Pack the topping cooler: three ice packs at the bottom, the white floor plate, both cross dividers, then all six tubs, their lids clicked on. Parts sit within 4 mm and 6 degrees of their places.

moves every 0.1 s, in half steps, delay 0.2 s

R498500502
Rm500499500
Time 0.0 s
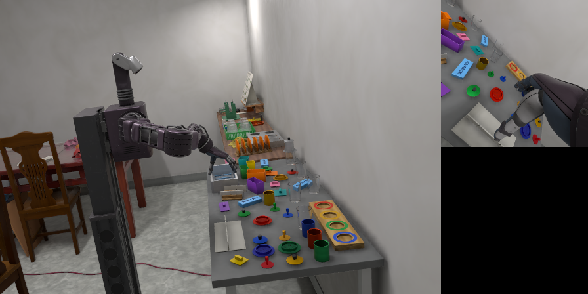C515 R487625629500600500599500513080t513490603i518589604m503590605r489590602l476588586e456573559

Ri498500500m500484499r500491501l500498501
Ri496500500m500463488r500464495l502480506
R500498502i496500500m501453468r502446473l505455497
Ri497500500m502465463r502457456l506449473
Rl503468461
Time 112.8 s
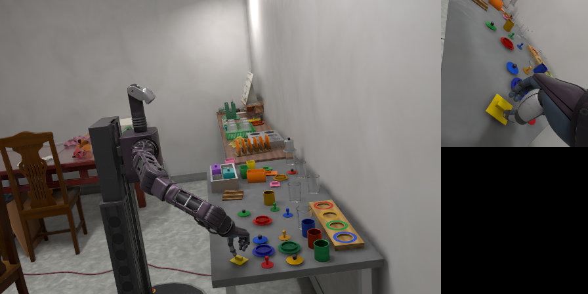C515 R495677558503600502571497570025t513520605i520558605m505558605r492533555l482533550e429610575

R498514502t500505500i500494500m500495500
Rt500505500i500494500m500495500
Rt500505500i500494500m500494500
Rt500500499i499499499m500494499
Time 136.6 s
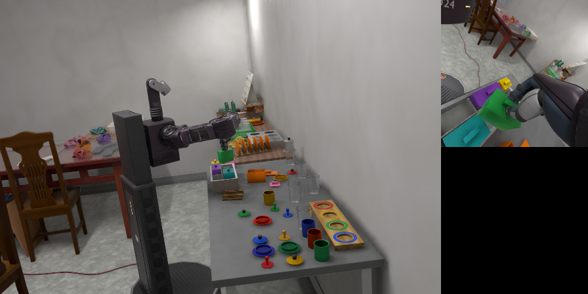C515 R490635756497600502455497589007t512528604i520547606m505548605r491536547l481535543e494590670

R464508469498422500500e516492527
R466510469498422500500e518494529
R464514469498422500500e518496531
R466516471500428500500e514486531
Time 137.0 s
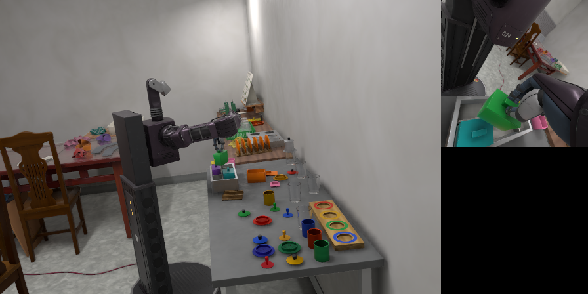C515 R483636749497600500415498553007t512528604i520547606m505548605r491536547l481535543e497589675

R476524478500448500500e510488525
R485530487500468500500e507490519
R492526495498486500500e505494512
R498514500498496500500e502494506
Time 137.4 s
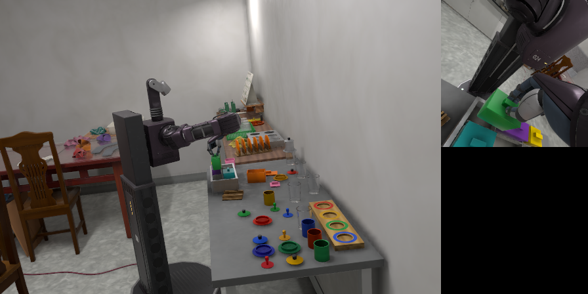C515 R477639743498600499400498508007t512528604i520547606m505548605r491536547l481535543e500587680

R498506502e500496502
hold
hold
hold
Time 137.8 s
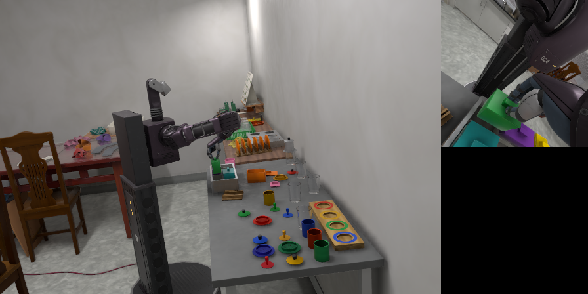C515 R477643742498600498400498501007t512528604i520547606m505548605r491536547l481535543e500586682

hold
hold
hold
R500500502
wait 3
R500514502500502506500
R502532502499504510500
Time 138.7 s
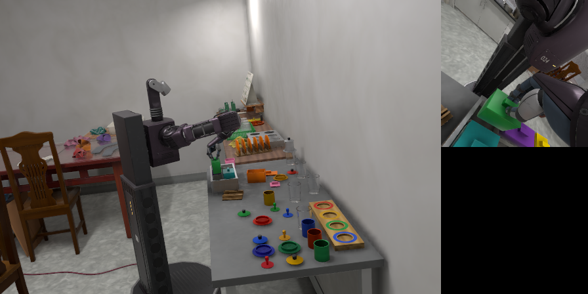C515 R477643742498600498400498501007t512528604i520547606m505548605r491536547l481535543e500586683

R502544500499504508500
R500548502
R498548502
R498544502e507516509
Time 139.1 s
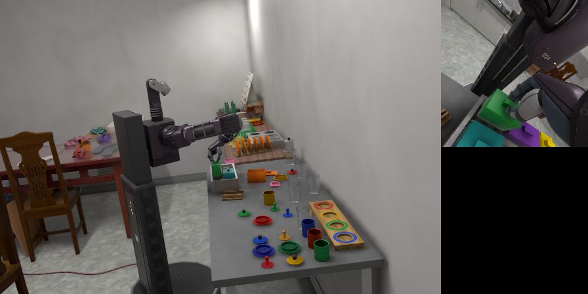C515 R477649742493600497400493503007t512528604i520547606m505548605r491536547l481535543e501589683

R498536500e504510502
R498528502502500500500e504508506
R498516502
hold
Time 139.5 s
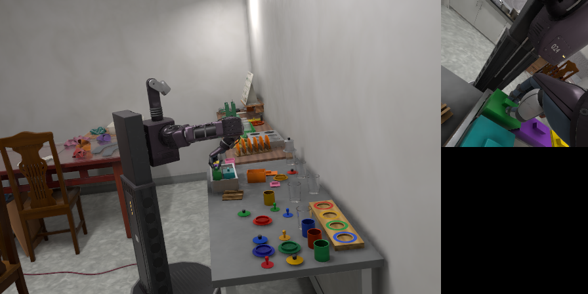C515 R477658742493600497400493503007t512528604i520547606m505548605r491536547l481535543e503593685

hold
hold
hold
Rt501507498i499496498m500496498
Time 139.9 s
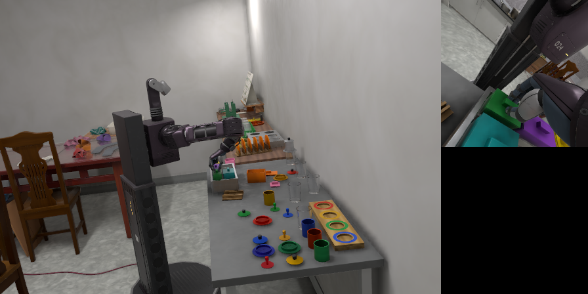C515 R477660743492600498400493503007t512528604i520547606m505548605r491536547l481535543e503594685

R498496500t501500500i500499500m500499500
Rt500498500i500502500m500502500
R498496502t500496500i500504500m500505500
R502482502500502500500t500492500i500513500m500510500r500500501l500500501
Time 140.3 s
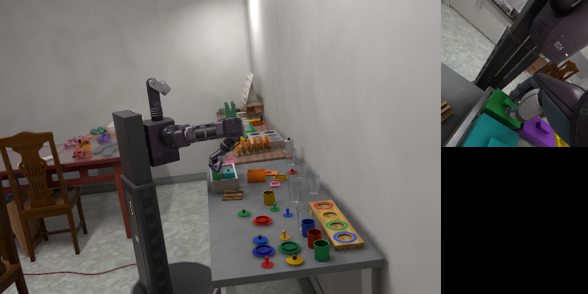C515 R477660742493600498400493503009t512526604i520547606m505548605r491536547l481535543e503594685

R510466501500508500500i500511499m500508500r501497503l501498504
R537460495500524500500t501498500i500507499r500498505l500499503
R567466491500542498500i500501499r500499503l501498504
R591480489498558498500r500500502l500499503
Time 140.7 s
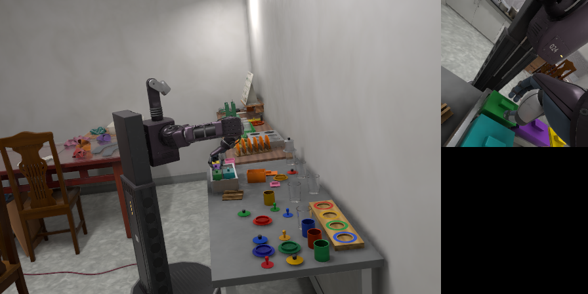C515 R479655742492600499401493507026t512519604i520558606m505557605r492534549l482534545e502592684

R603494488498566498500r500501503e475510456
R607506488500570498500e480508468
R609512488500570496500r500500503l501500501
R609518488498568496500l501500501
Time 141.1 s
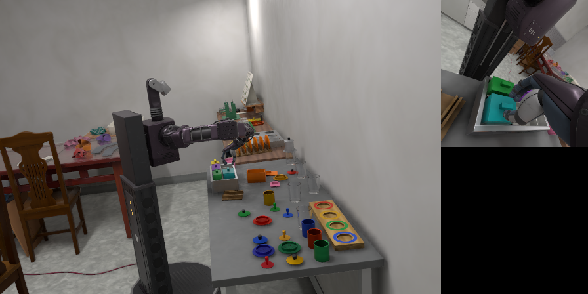C515 R498652740493600501412493547025t513520604i520558605m505558605r492534553l482533549e497593674

R607526486498568498500
R607532488498568498500l500500501e500526496
R605538488498568496500e504530500
R601544490498566496500e508528507
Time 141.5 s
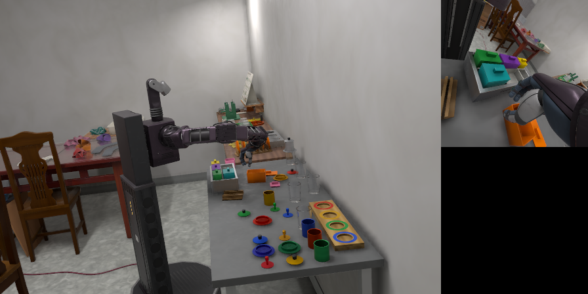C515 R520656737495600504444494583025t513520604i520558605m505558605r492534555l482533550e496596671

R597548490498564496500
R593550491498560498500
R581550492498552498500
R554548496498536498500
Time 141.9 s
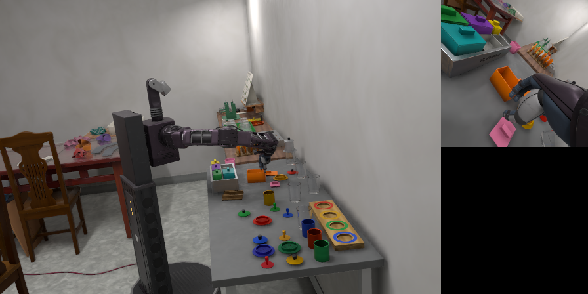C515 R541665734498600504487496599025t513520604i520558605m505558605r492534555l482533550e497601672

R528544500498520496500
R510530503
R500516502
hold
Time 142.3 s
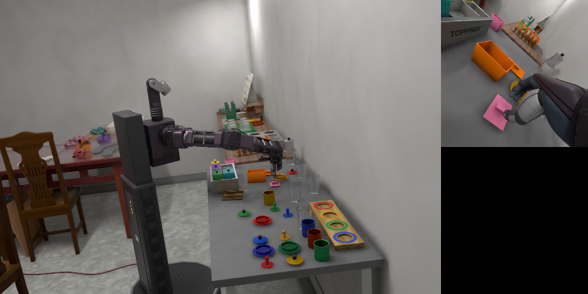C515 R552674733500600504509496600025t513520604i520558605m505558605r492534555l482533550e500606677

R498500502500500500500
hold
hold
hold
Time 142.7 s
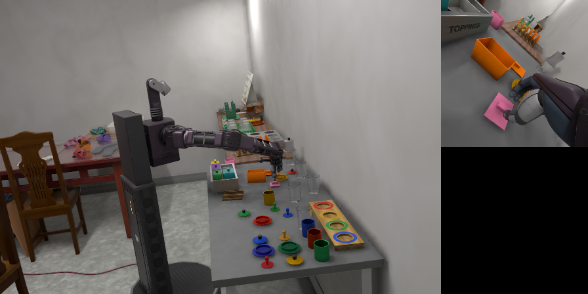C515 R552675733500600504509496600025t513520604i520558605m505558605r492534555l482533550e500607677

R496514502
R496530502t500504500i500496500m500495500
R498534502
R498526500t500504500i500496500m500495500
R498514500t500504500i500495500m500495500
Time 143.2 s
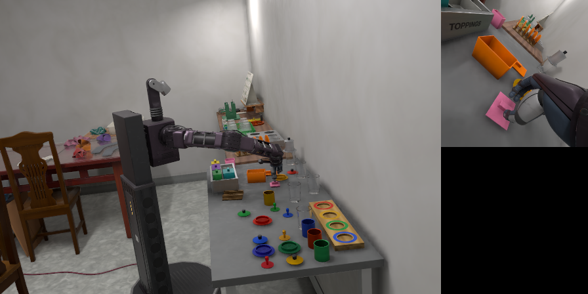C515 R552678733500600504509496600023t513521604i520557605m505557605r492534555l482533550e500608678

Rm500495500
Rt500504500i500495500m500495500
Rt500504500i500495500m500495500
Rt500499500i500495500m500499500
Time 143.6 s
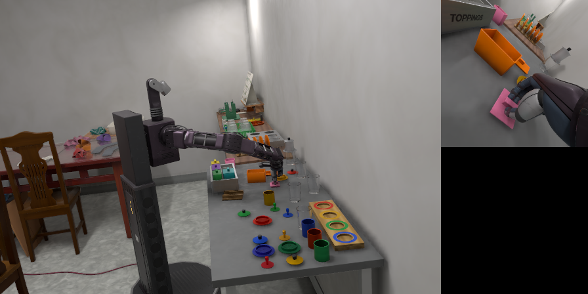C515 R552682733500600504509496600012t513526604i520552605m505550605r492534555l482533550e501610679

Rt500503499i499499499m500498499
R498496500t501509498i499498499m499496498r500500499l500500499
R498490502t501515495i499497498m499494497r500500497l501500498
R498472502t501515495i499494498
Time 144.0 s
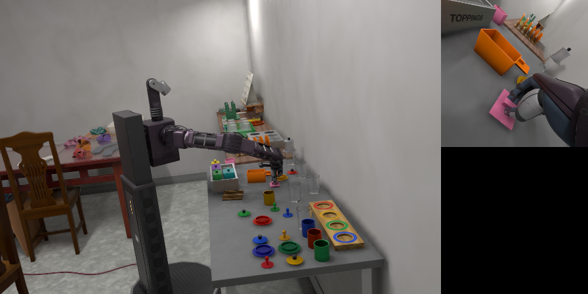C515 R552682733500600504509496600010t513526605i520548606m506548606r492534555l482533550e501610679

R496454504i499493498m500493497l501500498
R491430511500506498500r500500498l500500498
R482416527498512500500r500500498
R468424548498522500500m499492496r500500498l500500498
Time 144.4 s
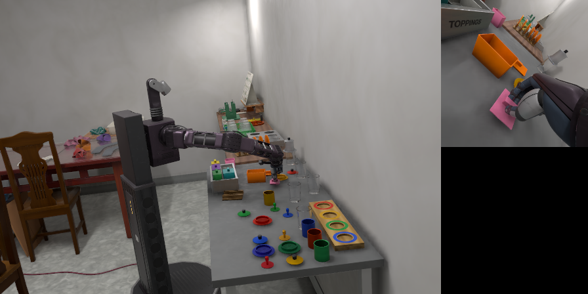C515 R552677733500600504509496600007t513529604i520549605m505548606r492534553l483533548e500608677

R457446567500530500500
R450466580500536500500r500500498l500501498e498472500
R447478584502538502500e507480515
R449486584502540500500e512488523
